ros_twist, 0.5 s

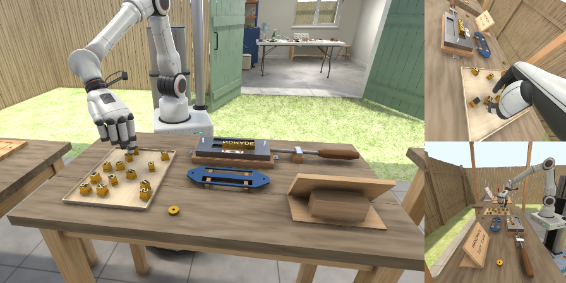R 518 -181 909, 5 3 -100, 86 51 6, 17, tips 22 40 177, 22 93 178, 9 62 105, -14 57 94, -30 55 85. Base. Camera 1246 -40 1294, -86 17 -47, 20 98 -1

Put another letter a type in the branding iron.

twist: {linear: {x: 0.000, y: -0.002, z: -0.044}, angular: {x: 0.00, y: 0.00, z: 0.00}}
gripper: {position: 0.009}
thumb: {thumb_x: 0.000, thumb_y: 0.007, thumb_z: 0.000}
index: {index_x: 0.001, index_y: -0.005, index_z: 0.000}
middle: {middle_x: 0.000, middle_y: 0.000, middle_z: 0.001}
ring: {ring_x: 0.000, ring_y: 0.000, ring_z: 0.002}
little: {little_x: 0.000, little_y: 0.002, little_z: 0.000}
cmd_vel: {linear: {x: 0.000, y: 0.000}, angular: {z: 0.000}}
